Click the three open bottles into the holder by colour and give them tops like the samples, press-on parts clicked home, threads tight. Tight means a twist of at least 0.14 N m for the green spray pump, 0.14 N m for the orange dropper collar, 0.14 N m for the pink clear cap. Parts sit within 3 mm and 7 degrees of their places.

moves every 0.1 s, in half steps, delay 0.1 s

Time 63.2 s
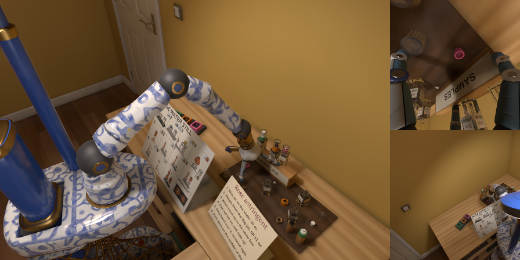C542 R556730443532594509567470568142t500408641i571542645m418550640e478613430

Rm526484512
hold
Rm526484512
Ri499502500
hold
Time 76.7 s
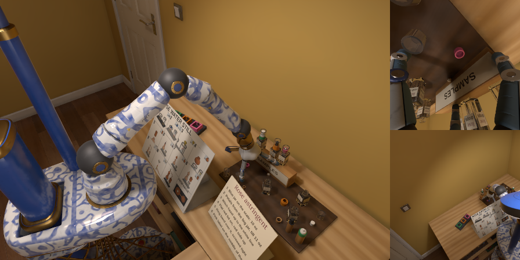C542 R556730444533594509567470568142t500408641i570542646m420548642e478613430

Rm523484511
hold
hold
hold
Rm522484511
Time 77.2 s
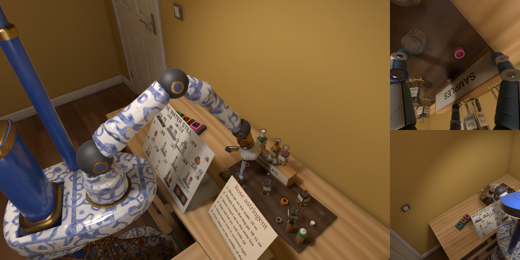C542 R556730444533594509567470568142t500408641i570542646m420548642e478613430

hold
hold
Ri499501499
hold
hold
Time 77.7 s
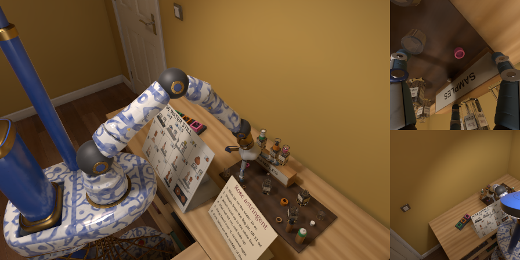C542 R555730444533594509567470568142t500408641i570542645m419549641e478613430

hold
hold
hold
Ri499502501
hold
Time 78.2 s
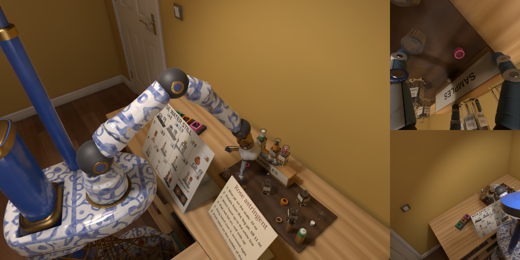C542 R555730444533594509567470568142t500408641i570542645m419549641e478613430

hold
hold
hold
hold
Rm523484511
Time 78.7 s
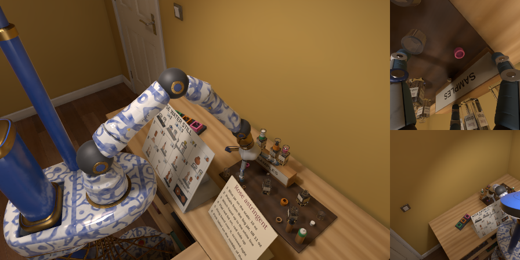C542 R555730444533594509567470568142t500408641i570543646m419549641e478613430

hold
hold
Ri500501500
hold
hold
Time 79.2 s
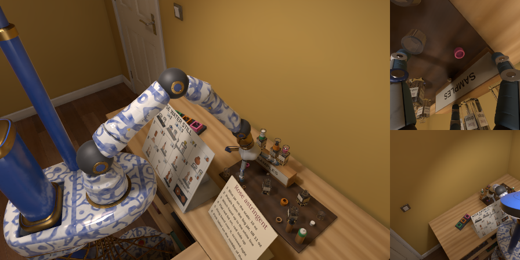C542 R555730444533594509567470568142t500408641i570542646m419549641e478613430

hold
hold
Rm522484510
Rt500514506i495496501m522484508
R496510498t500520506i491493501m520486506
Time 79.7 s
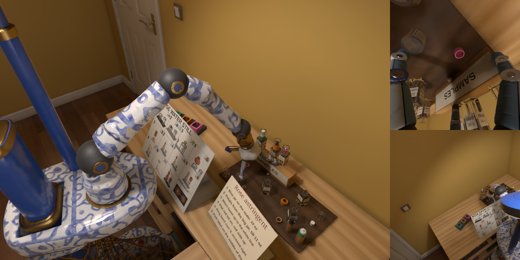C542 R555730444533594509567470568142t500408641i570542646m420548641e478613430

R496504496t500520504i496496501
R494500492i499499501m520487506
R494498492t500506500m520486506
R496498494m519486505
R496494494t500503500m518487504
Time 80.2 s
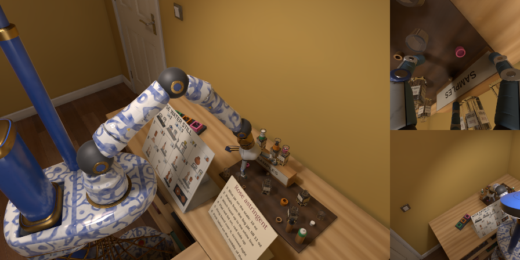C542 R555728443531595510567471568138t500431647i569540646m429544643e478612429

R496488492t500503500m517487504
R496482490m516488503
R496476490t500503500m514489502
R500468492t500504500m512492501
R498468492t500504500m511493501
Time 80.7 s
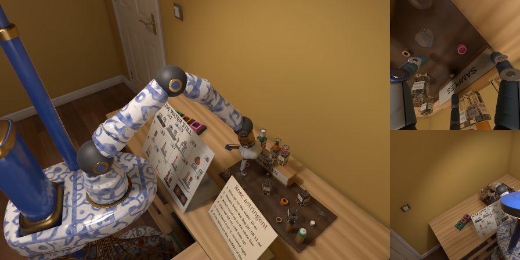C542 R554723441529595510568472568119t500435647i569540646m449529646e476608427

R500468490t500504499m511494500
R500470488500500502500t500505500m510494500
R502468484498500504500t500506500m510494500
R504468476498500506500t500506500m511494500
R505470470496500508500t500506500m511494500e498494496
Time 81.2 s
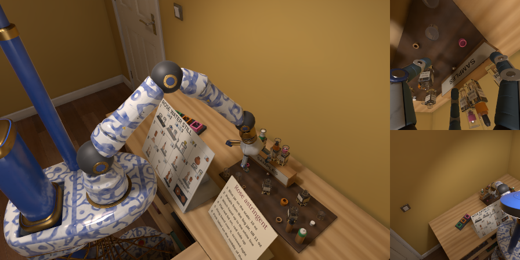C542 R554715438527596510568474568102t500443647i569540646m465520647e474604425

R507474466496498510500t500505500m505498500e502500496
R509478466496498512500t500505500m505497500
R513488462494498514500t500505500
R517496460494500514500t500506500
R521506462494500514500t500508500
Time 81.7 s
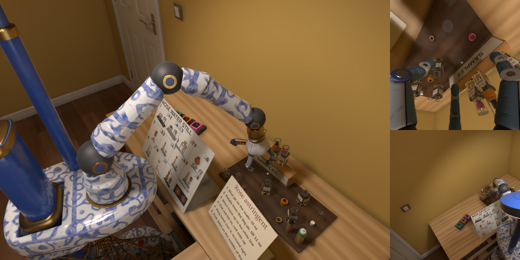C542 R557710428517598506570484570090t500451647i569540646m474515647e477606423

R523510464494498514500t500511500
R523512464494498514500t500512500
R521514464494498514500t500512500
R519516468494498514500t500502500i493496502m504498499
R516520474496498510500t500499500i498499501m500501500
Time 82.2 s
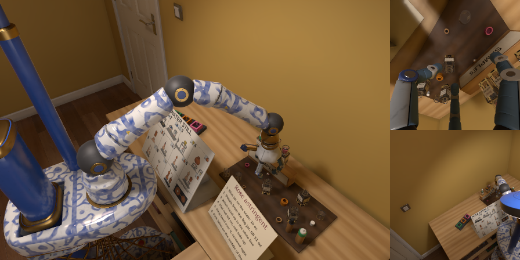C542 R562713419504600501570496571078t500467647i569540646m475515647e486618418

R510524484498500506500t500503500i495497500m499501500
R504522494i492496499m498501500
R502514500t500504500i491495499
Ri491495500
Ri490494500
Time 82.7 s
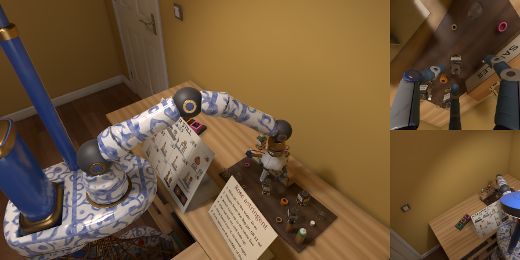C542 R564717416500600500570500571068t500470647i558533647m474515646e489623417

Ri490494500
Ri490494500
Ri490494500
Ri490494500
Ri490494500
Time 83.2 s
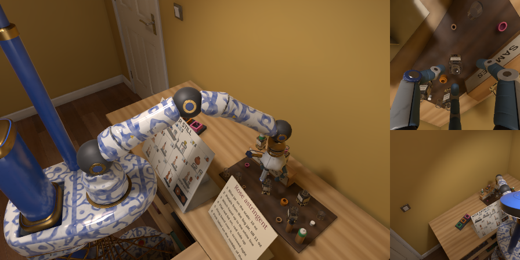C542 R564717416500600500570500571057t500470647i543525647m474515646e489622417

Ri490494500
Ri490494500
Ri490494500
Rt500506498i494497498m507496498
Rt500501500i499499500m500500501
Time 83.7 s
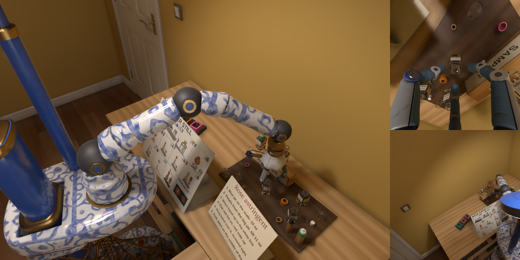C542 R564717416500600500570500571046t500470647i529517647m474515646e489622417

Ri499500500m499500500
R500504500t500502501i497498501m501499501
R498512500500502500500t500504500m504498500
R498518502t500505500i496498500
R500518502t500505500i495497500m505498500
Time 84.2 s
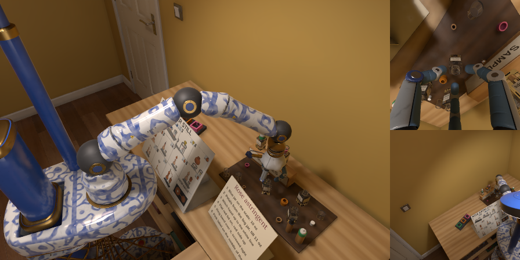C542 R564719416500600500571500571037t500475646i525515647m478513647e489623417

R500514500t500504500m504497500
R500510500t500505500i496497500m504497500
R500508500t500505500i495497500m504497500
Rt500505500m505498500
Rt500505500i495498500m505498500
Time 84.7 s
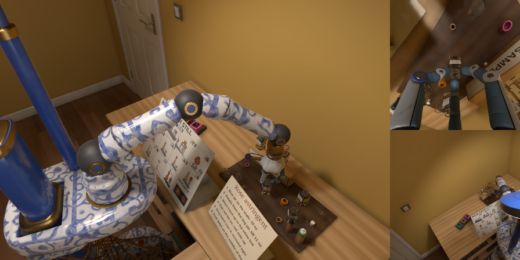C542 R564722416500600500571500571023t500482647i519511647m484509647e490625417

Rt500503500i495498500m505497500
Rt500499500i495497500m500500499
Rt500502499i498498499m503497498
Rt500509496i491495495m510494494
Rt500513494i487493492m516491492
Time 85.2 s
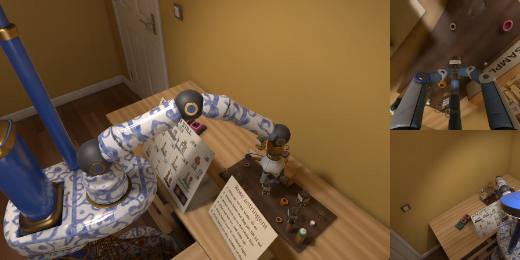C542 R564722416500600500571500571017t500484647i515509647m486508647e490625417

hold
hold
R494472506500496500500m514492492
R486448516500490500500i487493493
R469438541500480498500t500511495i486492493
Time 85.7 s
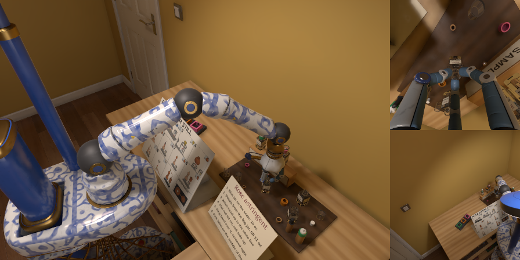C542 R563717418500600500568500573015t500487646i516509646m487506646e488621418

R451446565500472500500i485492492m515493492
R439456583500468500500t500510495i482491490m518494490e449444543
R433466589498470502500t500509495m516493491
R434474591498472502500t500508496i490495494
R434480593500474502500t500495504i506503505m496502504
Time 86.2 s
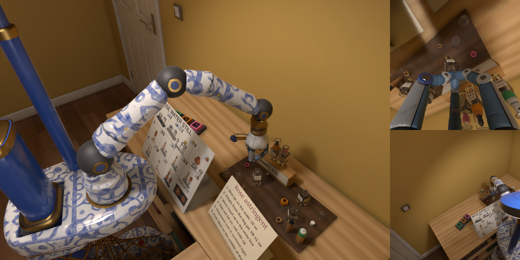C542 R547707438501600499547500588000t500493643i507504642m494503643e475607428

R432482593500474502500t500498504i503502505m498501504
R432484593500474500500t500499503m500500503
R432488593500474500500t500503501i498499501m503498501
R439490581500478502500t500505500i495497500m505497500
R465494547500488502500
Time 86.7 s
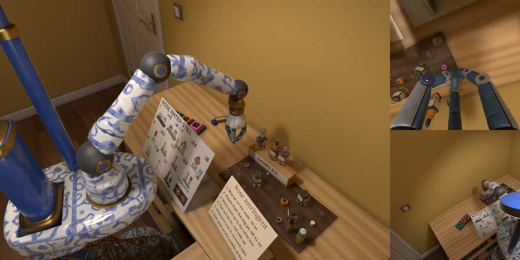C542 R530703462501600499526500597001t500492647i509505647m493504648e463601435

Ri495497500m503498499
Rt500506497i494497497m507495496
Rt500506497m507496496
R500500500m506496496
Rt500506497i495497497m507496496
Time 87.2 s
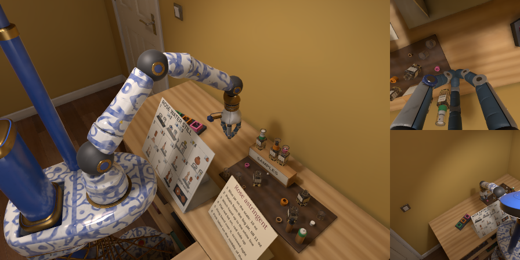C542 R529703464500600500525500597000t500493648i507504647m494504648e463600436

Ri494497497m507495496
R504498492506504490500t500503498i497498497m505497497
R512498478518510472500t500492500i505503499m494503499
R525498458525514460500t500480499i515509499m484509499
R539500437525518458500t500478499i518510500m481511499
R553504423517522468500
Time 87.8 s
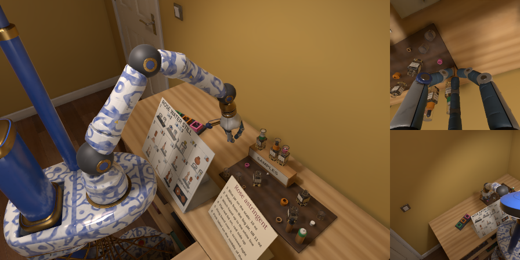C542 R534703456524596513531480593026t500477647i518510646m483510647e459592428

R561508413508524484500t500493500
R564514411502524500500
R567522413498524512500
R563530421492522526500m499500500
R555538435487520542500
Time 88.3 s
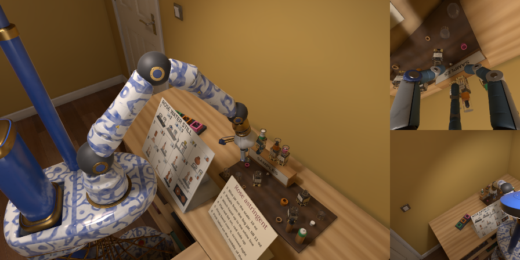C542 R551707434524597509551480584043t500470647i526515647m475515647e470598421

R539544455487516546500
R522548476491510532500
R508538490494506516500
R500518498498502506500
R500504500
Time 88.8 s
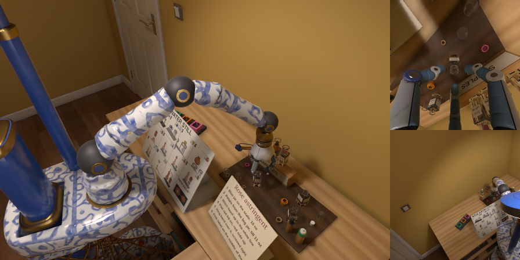C542 R556717427500600500560500580044t500470647i526515647m474515647e484616422

hold
hold
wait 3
R500510500t500505500i495498500m504498500
R502518498498500500500e504514510
R502520498t500505500i495498500m504498500
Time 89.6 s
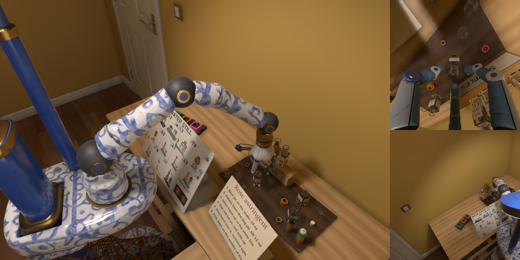C542 R556719427500600500560500580040t500472647i524514647m476514647e484617422

R502516500t500505500i495497500m504497500
R500512500t500505500i496497500m504497500
R500508500t500505500i496497500m504497500
Rt500505500i495497500m504498500
Rt500505500i495497500m504498500
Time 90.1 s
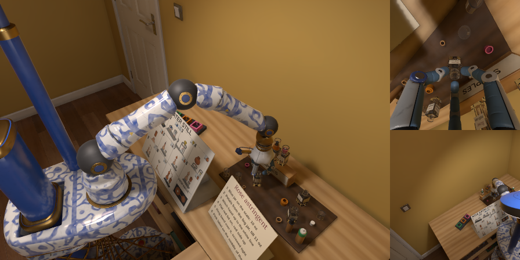C542 R556722427500600499560501580025t500480647i518510647m481510647e485619423

Rt500505500i495497500m504498500
Rt500506500i495497500m504498500
Rt500501499i498499499m501500499
Rt500506497i491495495m508495496
Rt500512493i484491490m515491491
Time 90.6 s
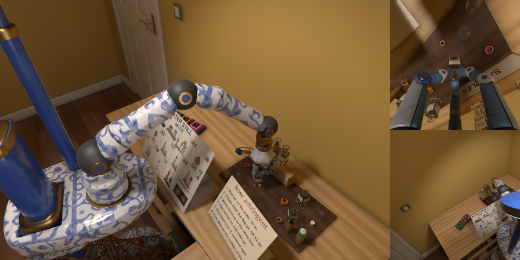C542 R556722427500600499560500580018t500484647i514508648m484509647e485619423

Rt500516491i480489487m519489488
Rt500515492i481489488
Rm519489489
Rt500509496i487493493m513492493
R500494500500498500500i487494493
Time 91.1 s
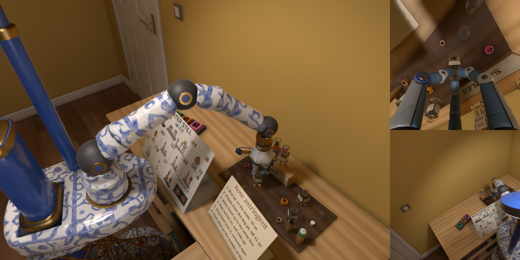C542 R556722427500600499560501580015t500486646i513507646m485509646e485619423

R496474506500494500500
R488450514500490500500t500510495
R469440539500482500500
R451444565500474500500t500511495i486493492m514492492
R439454583500472500500t500512494i484492491m516491491
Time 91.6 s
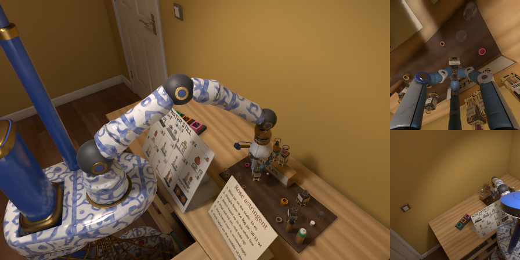C542 R552713433500600500552500585015t500485646i513507646m485508646e478610425

R435464589500472500500t500514493i482491490m518490490
R433472589500472502500t500515493i481491489m519489489
R434478591500474502500e453476537
R432482593500476502500t500514493
R432486593500476502500
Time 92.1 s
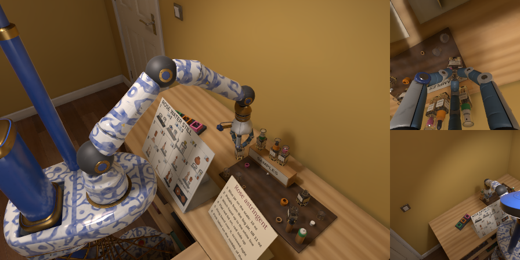C542 R535705456501600500529500596015t500486646i512507646m485509646e466601434

R432488591500474500500
R432490591500474500500
R432490593500476500500
R434492595500476502500
R434496593500474502500
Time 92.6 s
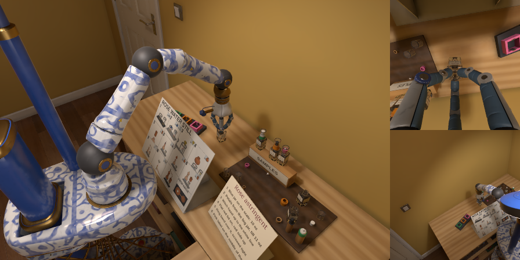C542 R517702480501600499507501600015t500486646i512507646m485509646e456600442

R432500593500474502500
R432502593502474500500e467516539
R432506593502472500500
R433514589500470500500
R441524579500470500500
